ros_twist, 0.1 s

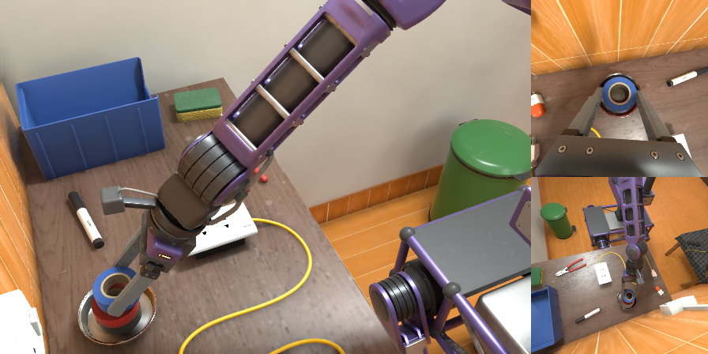R 214 712 806, 15 57 -81, 96 -27 -1, 60. Camera -247 686 1414, 66 -27 -70, -39 -92 -1

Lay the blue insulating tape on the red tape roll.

twist: {linear: {x: 0.003, y: 0.018, z: -0.039}, angular: {x: 0.00, y: 0.00, z: 0.00}}
gripper: {position: 0.050}
